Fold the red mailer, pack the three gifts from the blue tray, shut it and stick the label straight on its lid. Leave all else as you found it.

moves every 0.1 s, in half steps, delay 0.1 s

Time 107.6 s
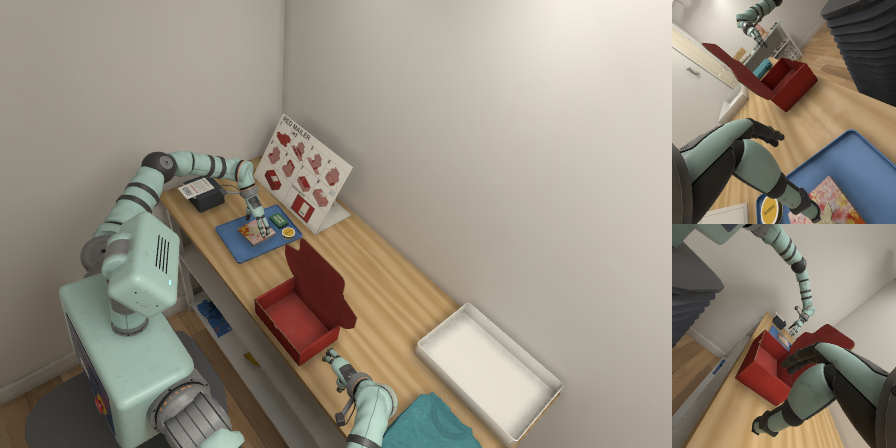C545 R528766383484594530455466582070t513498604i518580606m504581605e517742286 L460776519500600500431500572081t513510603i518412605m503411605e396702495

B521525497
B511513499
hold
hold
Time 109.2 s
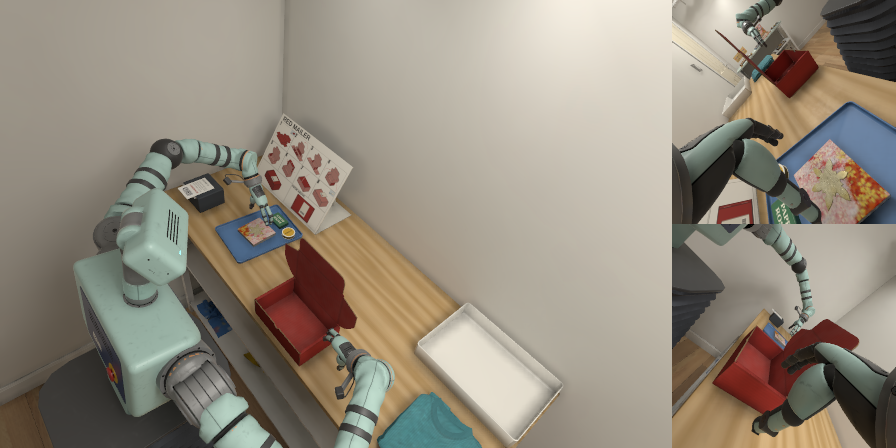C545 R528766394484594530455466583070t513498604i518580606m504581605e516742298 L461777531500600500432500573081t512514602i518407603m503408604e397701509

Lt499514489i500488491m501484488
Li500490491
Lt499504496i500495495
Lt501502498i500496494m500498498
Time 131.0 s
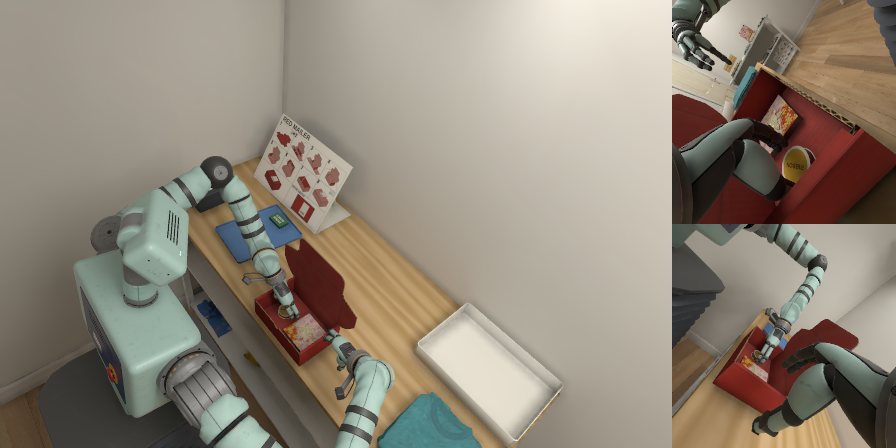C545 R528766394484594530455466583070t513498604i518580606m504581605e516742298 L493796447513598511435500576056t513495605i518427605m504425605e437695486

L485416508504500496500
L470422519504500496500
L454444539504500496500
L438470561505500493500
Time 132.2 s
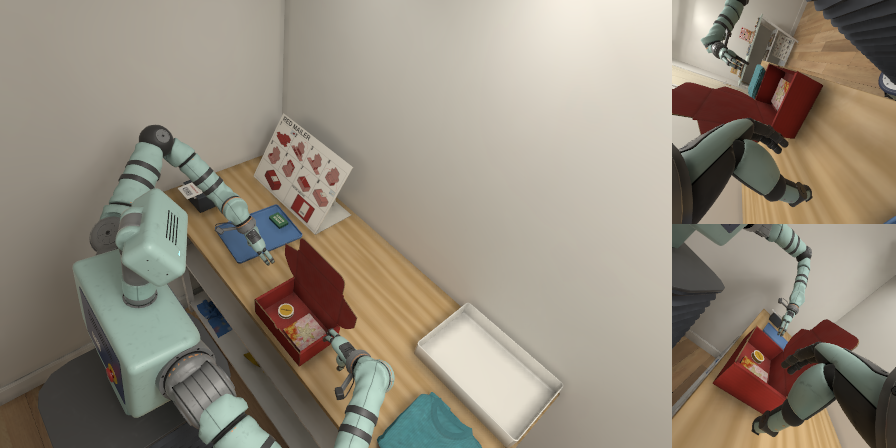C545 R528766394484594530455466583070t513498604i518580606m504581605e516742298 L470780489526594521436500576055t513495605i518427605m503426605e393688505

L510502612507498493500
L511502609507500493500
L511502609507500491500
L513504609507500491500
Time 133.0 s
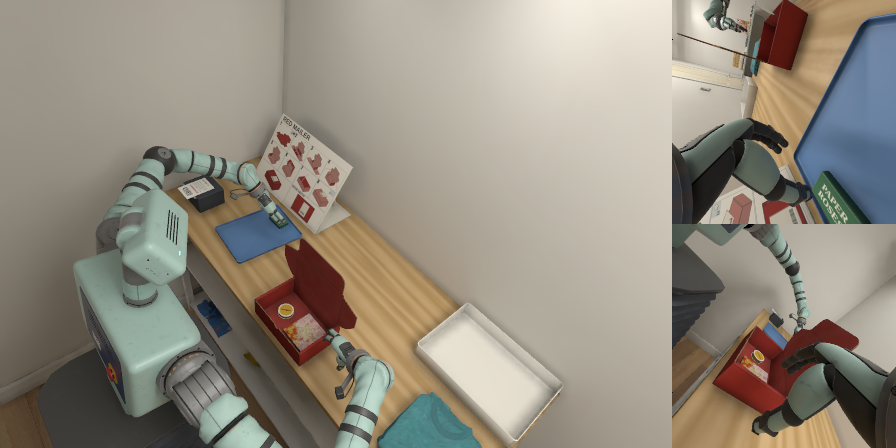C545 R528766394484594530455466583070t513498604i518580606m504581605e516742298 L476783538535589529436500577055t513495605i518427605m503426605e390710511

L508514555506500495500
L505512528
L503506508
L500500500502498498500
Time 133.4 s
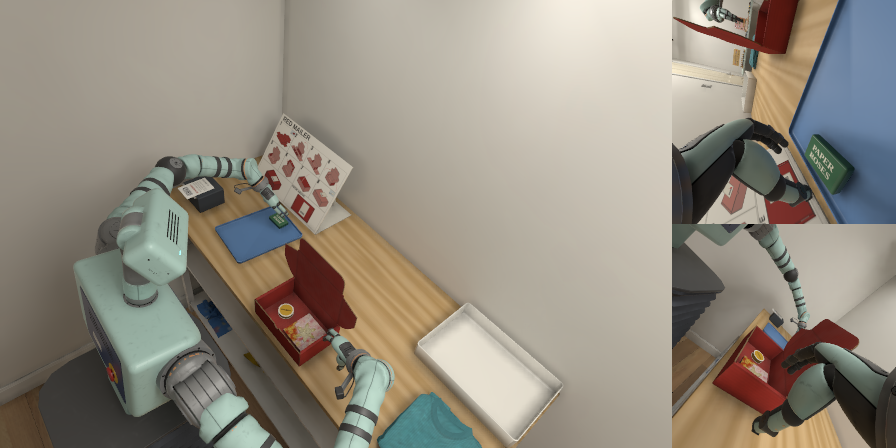C545 R528766394484594530455466583070t513498604i518580606m504581605e516742298 L477786549538587532436500577055t513495605i518427605m503426605e397718511

hold
hold
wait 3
L500496498
hold
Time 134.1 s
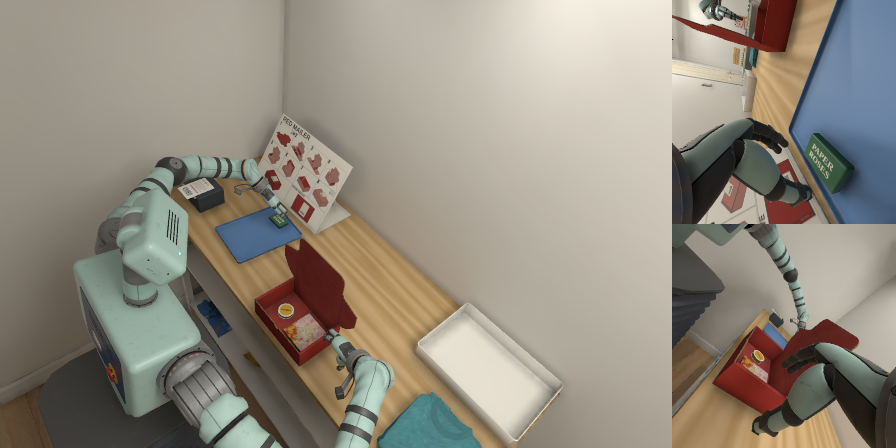C545 R528766394484594530455466583070t513498604i518580606m504581605e516742298 L478786549538587532435500576055t513495605i518427605m503426605e397719511

hold
L498502496t500504500i500496500m500497500
L498510498t500509500i500490500m500491500
L498516498t500514499i500488500m500486500
L498522498i500492500m500489500
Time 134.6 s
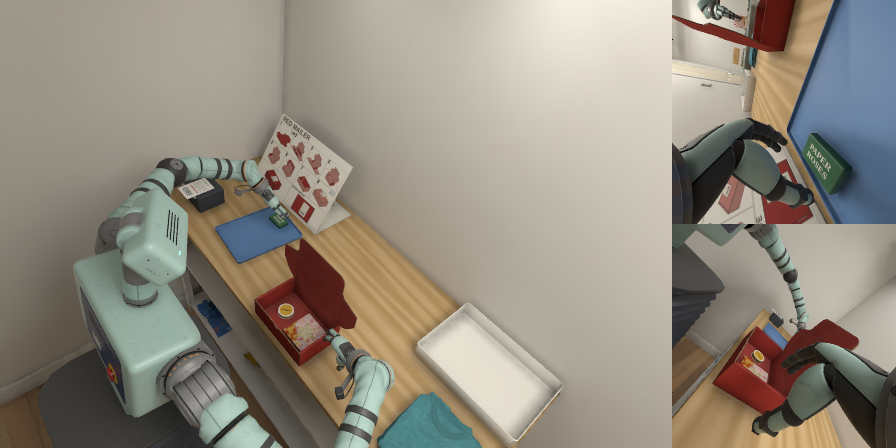C545 R528766394484594530455466583070t513498604i518580606m504581605e516742298 L478788549538587532435500576067t513501605i518420606m503421605e397720511

L498524498t500506499i500495499
L498524498
L498524498
L498522500
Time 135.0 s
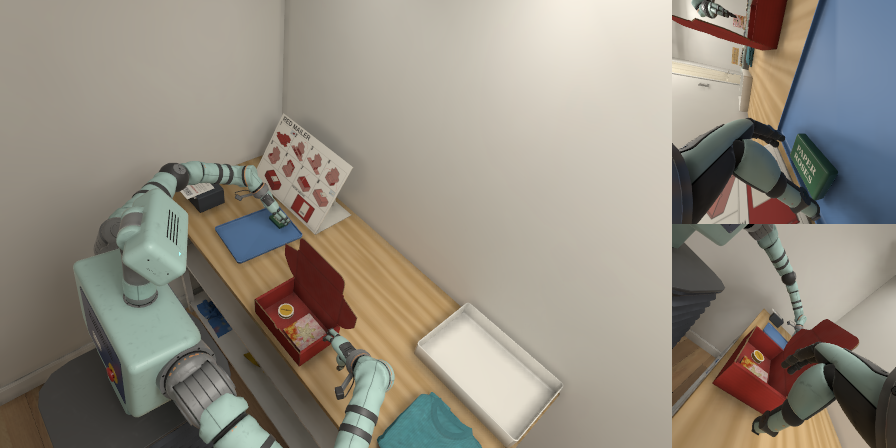C545 R528766394484594530455466583070t513498604i518580606m504581605e516742298 L478794549538587532435500576081t513509604i518413605m503412605e398724510

L498522498
L498518498
L498508498
hold
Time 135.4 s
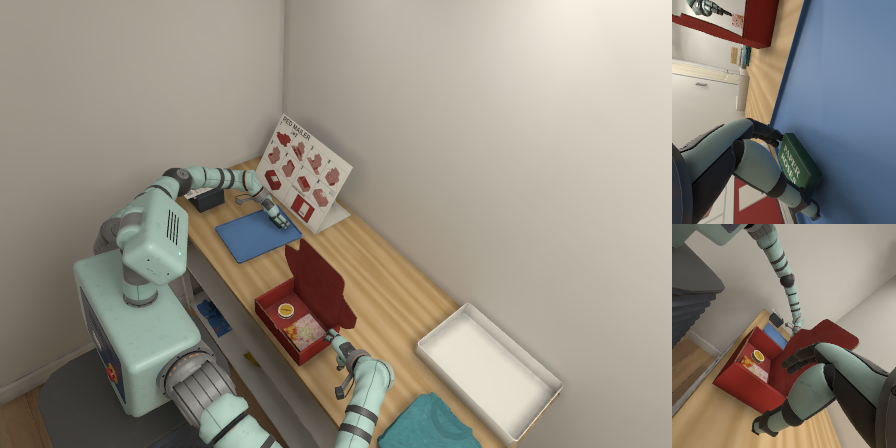C545 R528766394484594530455466583070t513498604i518580606m504581605e516742298 L478799549538587532435500576081t513509604i518413605m503412605e400728510

L498498498
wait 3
Lt500496501i500508501m500505500
hold
Lt500496500m500505500
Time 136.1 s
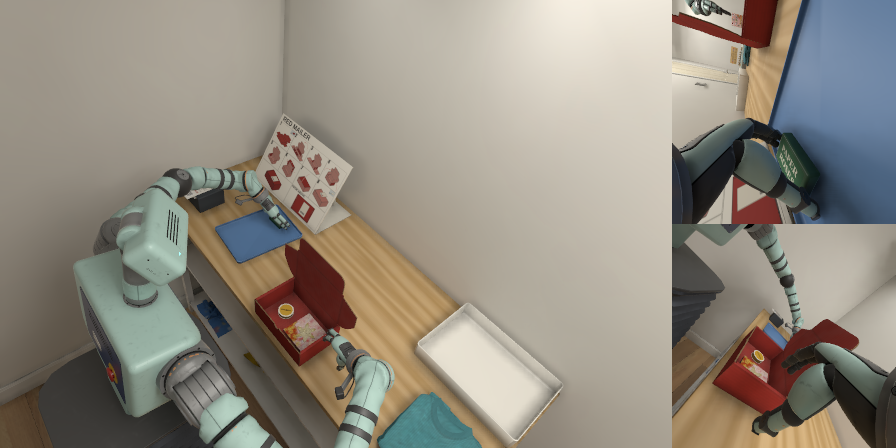C545 R528766394484594530455466583070t513498604i518580606m504581605e516742298 L478799549538587532435500576081t513508604i518415605m503413605e400728509

Lt500495500i500505500m500505500
Lt500496500i500504500m500505500
Lt500495500i500504500m500505500
Lt499500500i500499500m500505500
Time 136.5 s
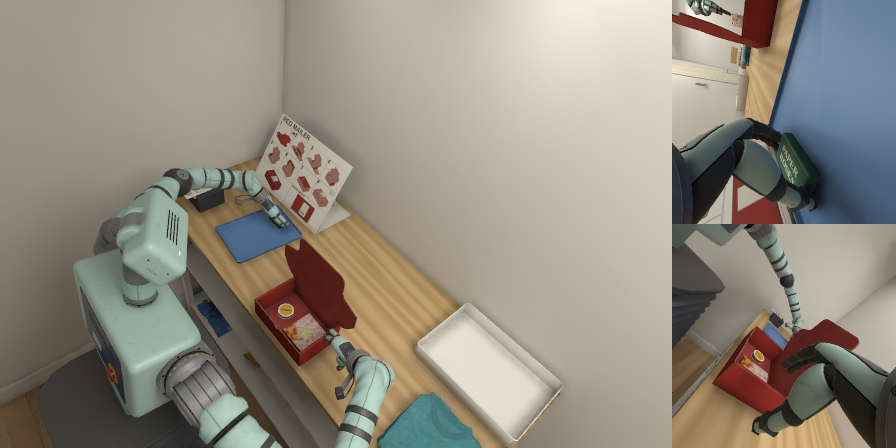C545 R528766394484594530455466583070t513498604i518580606m504581605e516742298 L478799549538587532435500576069t513503604i518422605m503420605e400728509

Lm500505500
Lt500496501i500502500m500501500
Lt501489501i500506500
Lt501484501i500509500m500502500
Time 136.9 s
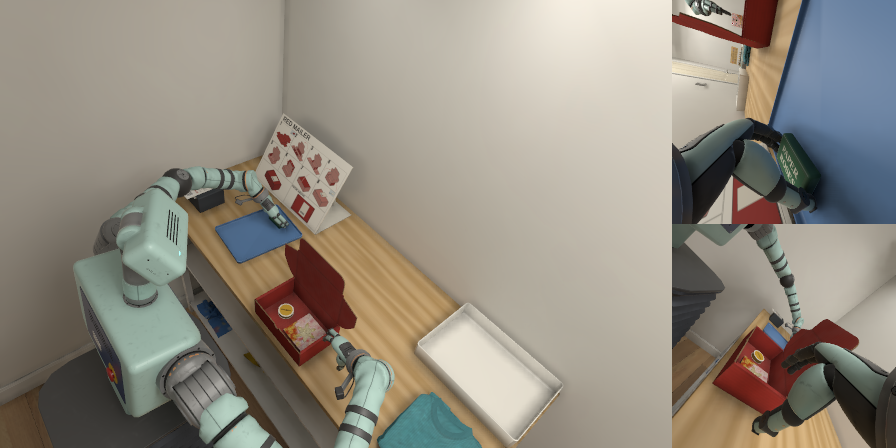C545 R528766394484594530455466583070t513498604i518580606m504581605e516742298 L478799549538587532435500576068t513503604i518422605m503423605e400728509

Li500509501m500504500
Lm500505500
Li500510501
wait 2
L498488498
L498478496
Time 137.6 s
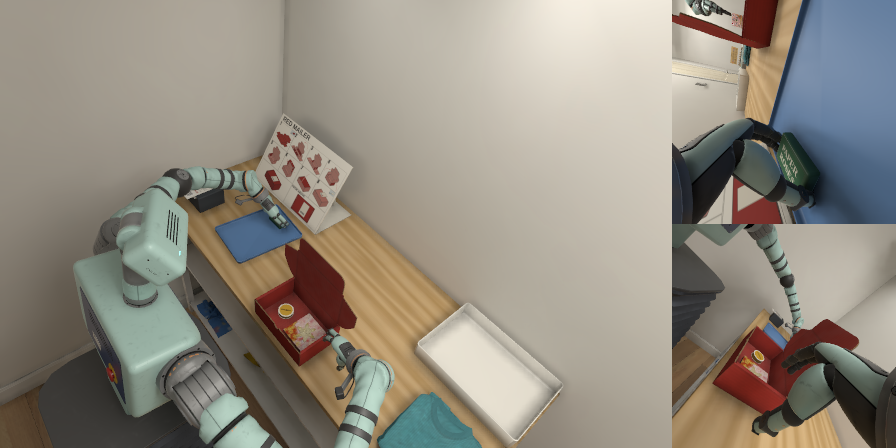C545 R528766394484594530455466583070t513498604i518580606m504581605e516742298 L478799549538587532435500576065t513500605i518423606m503422605e400728509

L495466486
L491460471
L486464443
L481472417
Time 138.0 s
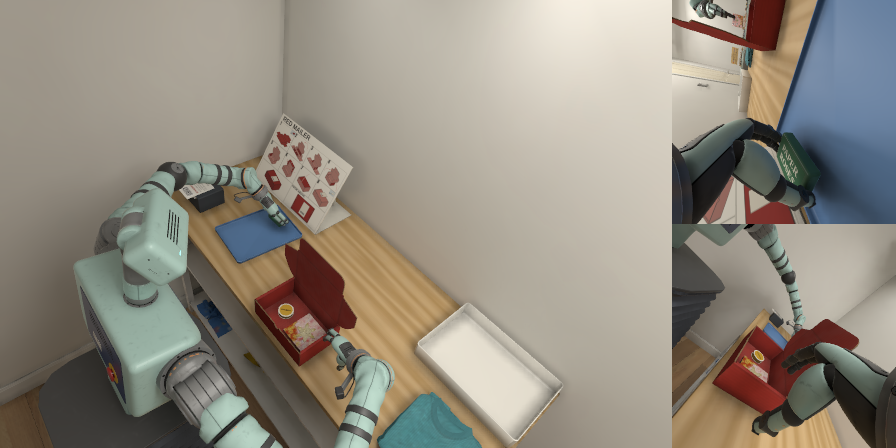C545 R528766394484594530455466583070t513498604i518580606m504581605e516742298 L477793546538587533435500576065t513501605i518423606m503422605e395722511

L478480400
L477484392
L477484390
L476486388
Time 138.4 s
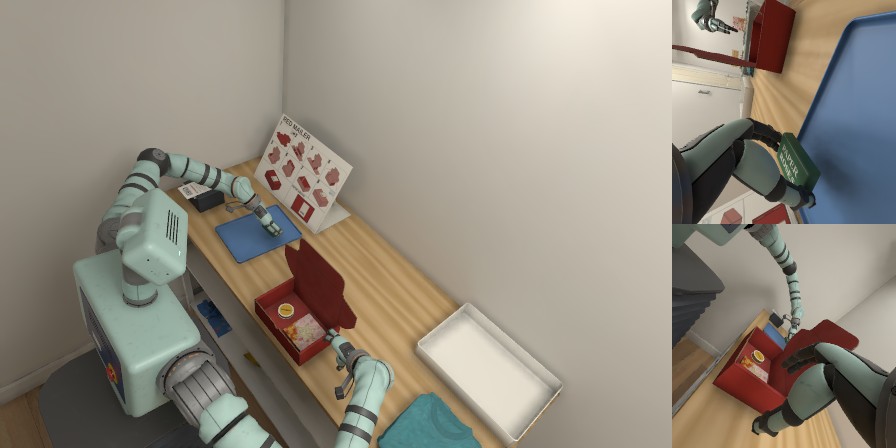C545 R528766394484594530455466583070t513498604i518580606m504581605e516742298 L473789526538586533435500576065t513501605i518423606m503422605e384711512

L476486388
L478486388
L478486386
L478484388
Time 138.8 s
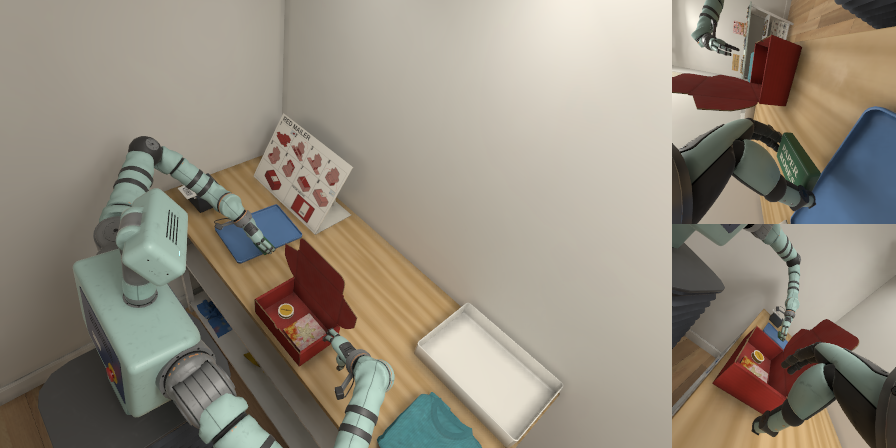C545 R528766394484594530455466583070t513498604i518580606m504581605e516742298 L468786502538586533435500576065t513501605i518423606m503422605e383700510

L487478393
L501472397
L522468405
L541466413
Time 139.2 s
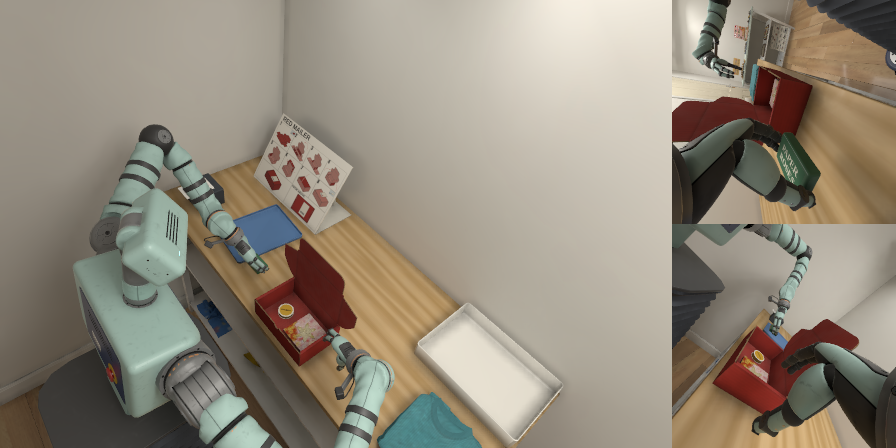C545 R528766394484594530455466583070t513498604i518580606m504581605e516742298 L466782478538586533435500576065t513501605i518423606m503422605e396686504

L558474416
L568484417
L574492418
L576496418
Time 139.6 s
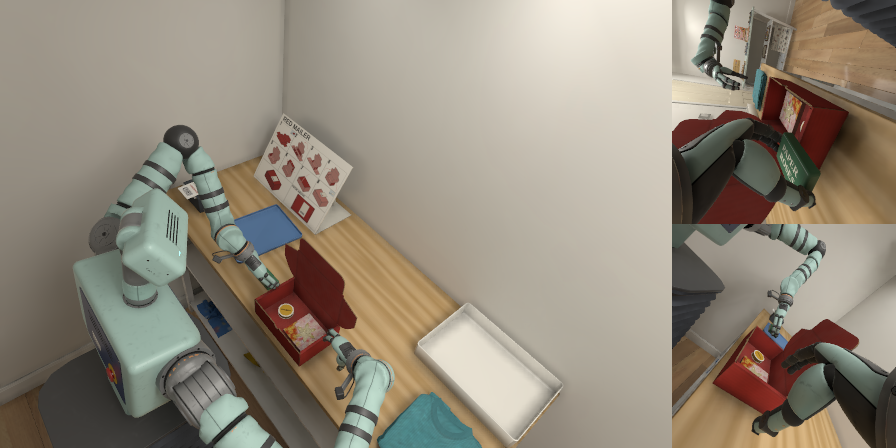C545 R528766394484594530455466583070t513498604i518580606m504581605e516742298 L479777459538587533435499576065t513501605i518423606m503422605e417679494

L576496418e588498422
L574498420e580502417
L571508424e571518426
L563524433
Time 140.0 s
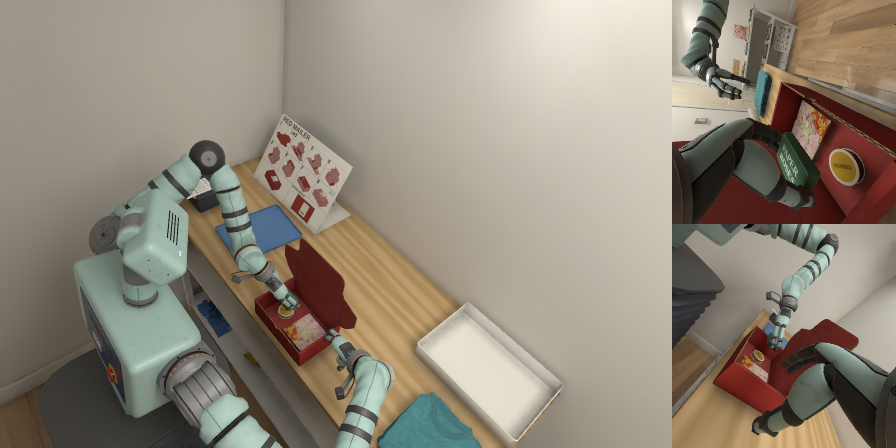C545 R528766394484594530455466583070t513498604i518580606m504581605e516742298 L496777442537587533435499576065t513501605i518423606m503422605e436678477

L549544451
L535558468
L519554486
L506542495
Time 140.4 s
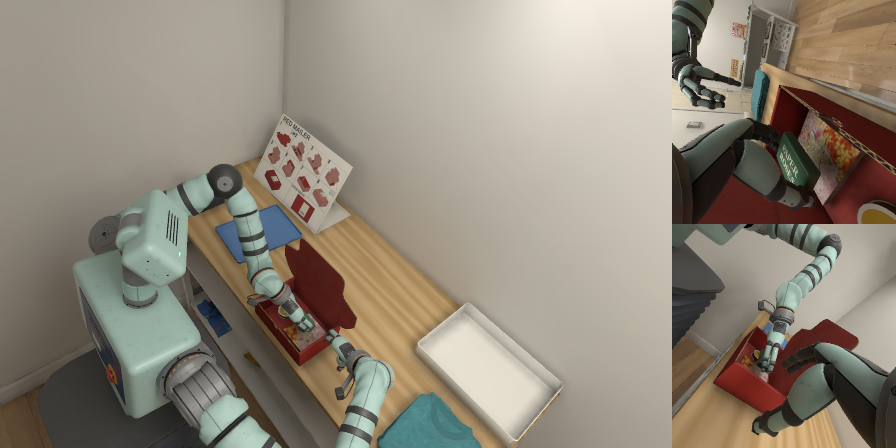C545 R528766394484594530455466583070t513498604i518580606m504581605e516742298 L507787430537587533435499576065t513501605i518423606m503422605e448688467

L500528500
L498514500
L498504500
L498500502
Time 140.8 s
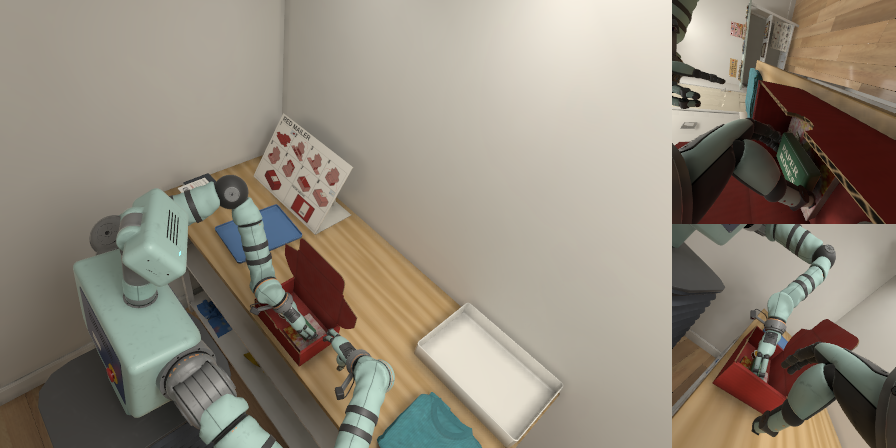C545 R528766394484594530455466583070t513498604i518580606m504581605e516742298 L508794429538587532435500576065t513501605i518423606m503422605e451695467

hold
L498498500500498500500
Lt499487501
hold
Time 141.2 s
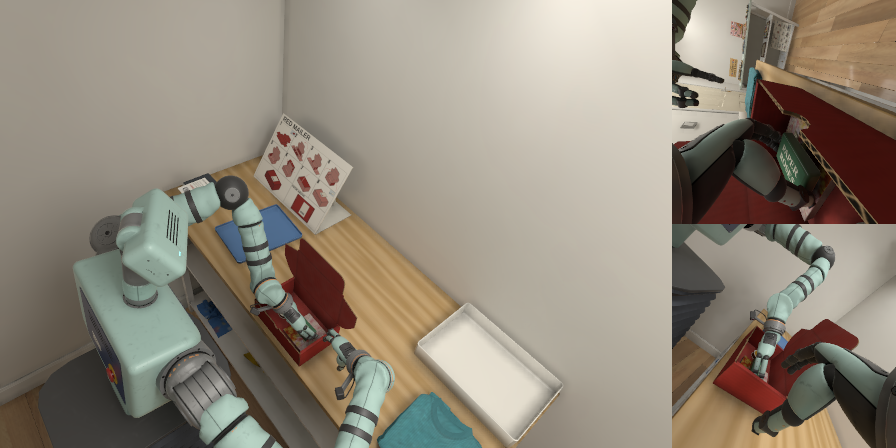C545 R528766394484594530455466583070t513498604i518580606m504581605e516742298 L509795430538587533435500576065t513501605i518423606m503422605e451696467

L496496500
hold
Lt500493501i500504500m500502500
Lt501500500i500499500m500501500
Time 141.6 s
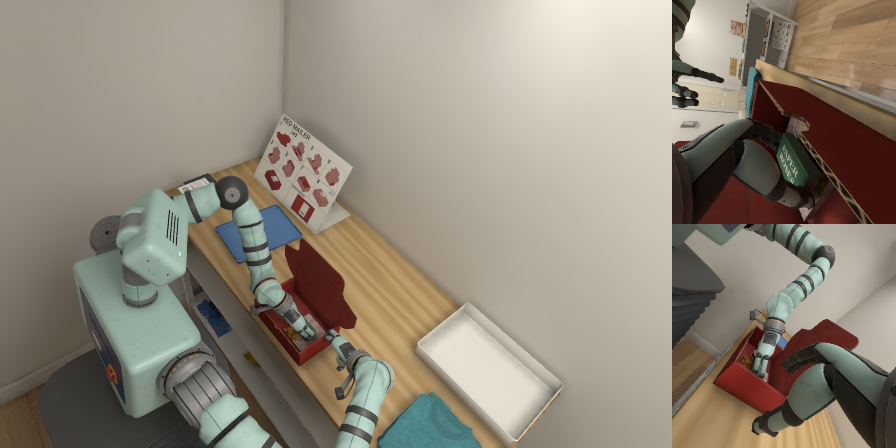C545 R528766394484594530455466583070t513498604i518580606m504581605e516742298 L508795430538587533435500576065t512501605i518423606m503422605e451696467

Lt500501500m500499500
Lt500501500i500498500m500498500
Lt500502500i500498500m500497500
Lt500502500i500497500m500497500
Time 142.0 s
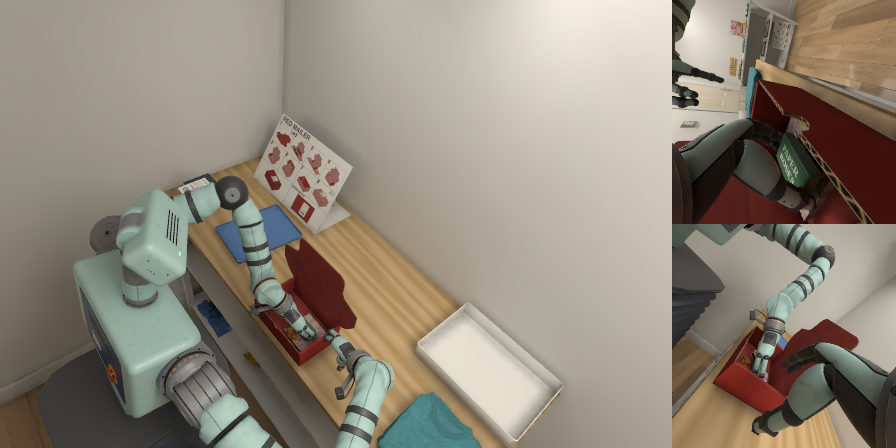C545 R528766394484594530455466583070t513498604i518580606m504581605e516742298 L508795430538587533435500576070t513503605i518421606m503421605e451696467

Lt500504500i500495500m500494500
Li500495500
hold
hold
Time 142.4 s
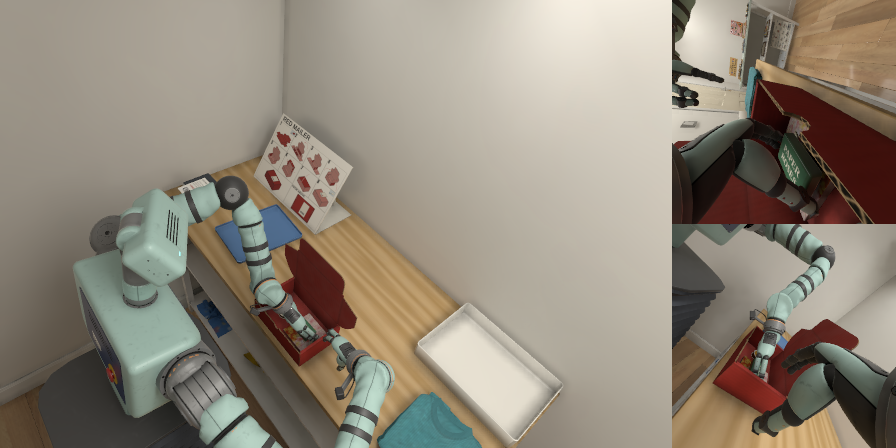C545 R528766394484594530455466583070t513498604i518580606m504581605e516742298 L508795430538587533435500576079t512507604i518415605m503415605e451696467

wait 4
L496496502
hold
hold
L498498500
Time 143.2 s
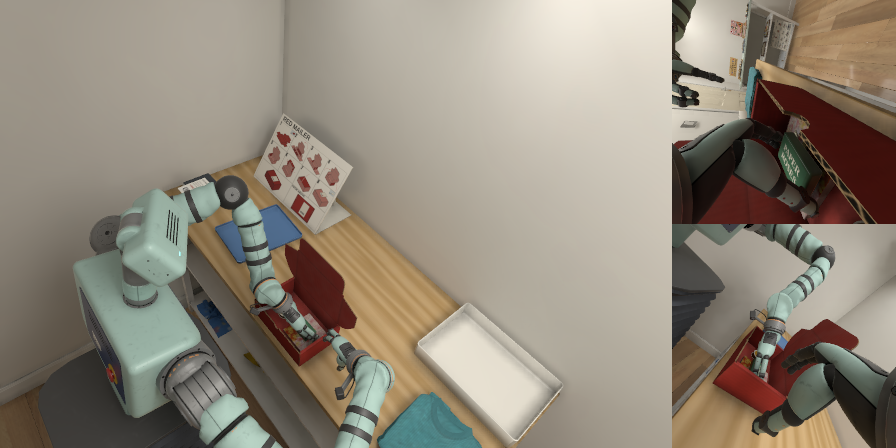C545 R528766394484594530455466583070t513498604i518580606m504581605e516742298 L508794430538587533435500576080t512507604i518414605m503415605e451696468

hold
L496494500
L494482501e498486496
L492466505498500500500e490470501
Re502502504 L483442514492500501500e472456521
L470426525486498501500e454448543
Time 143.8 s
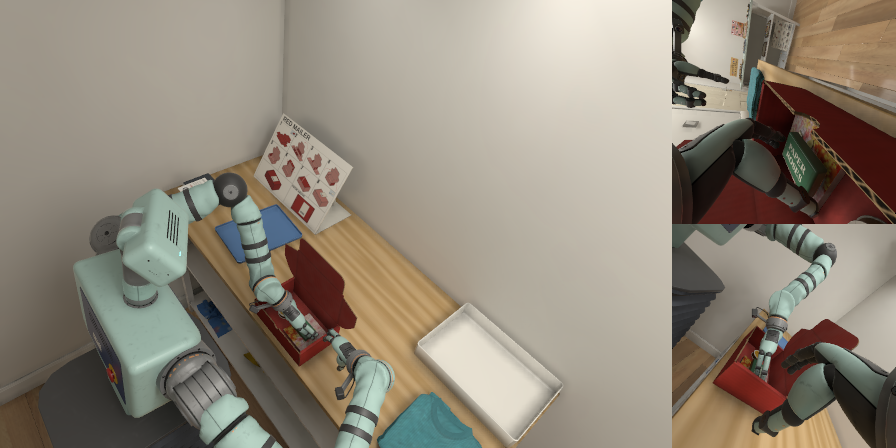C545 R528766394484594530455466583070t513498604i518580606m504581605e516742298 L508791430537587532435500576080t512507604i518414605m503415605e450692468

L452434543480496504500
L440452561476496504500
L431474575476496504500
L424488584476496504500
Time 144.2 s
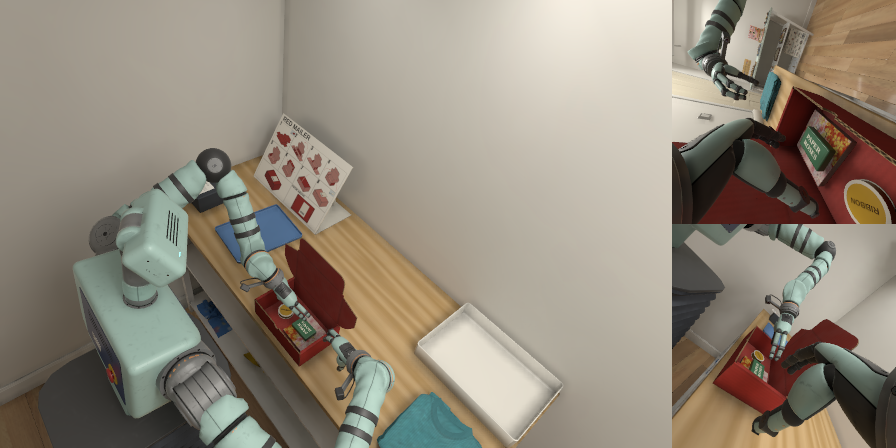C545 R528766394484594530455466583070t513498604i518580606m504581605e516742298 L499778439535591521433509573080t512507604i518414605m503415605e435684483

L422494586476496504500
L425494588477496506500
L433488591475494507500
L442480597474494505500
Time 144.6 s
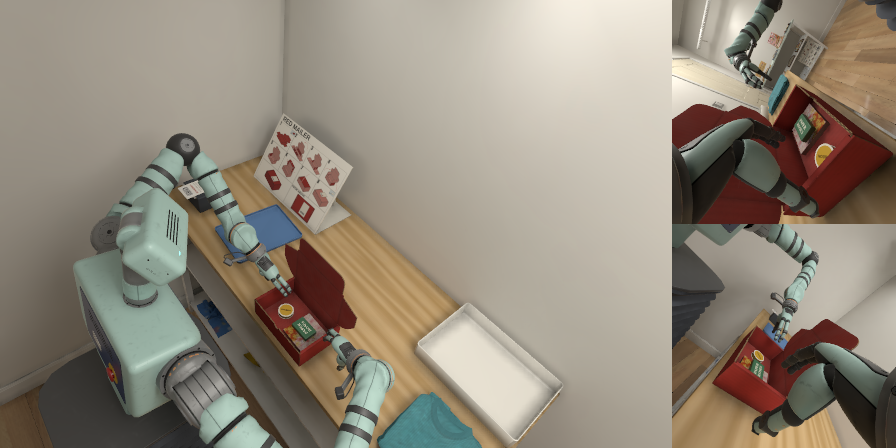C545 R528766394484594530455466583070t513498604i518580606m504581605e515742298 L483776457532595505430520569080t512507604i518414605m503415605e408691503

L452470601476496504500
L458464603476496504500e410520509
L465466592478496504500e432520505
L472472579482496504500
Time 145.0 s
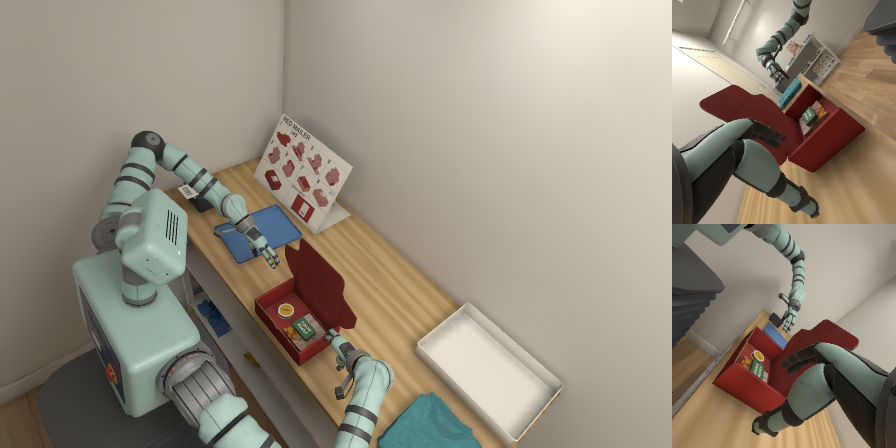C545 R528766394484594530455466583070t513498604i518580606m504581605e516742298 L472770478529595489427530562080t512507604i518414605m503415605e383696509

L479478552488498503500
L487490526492498503500
L495492511
L498496502500500500500
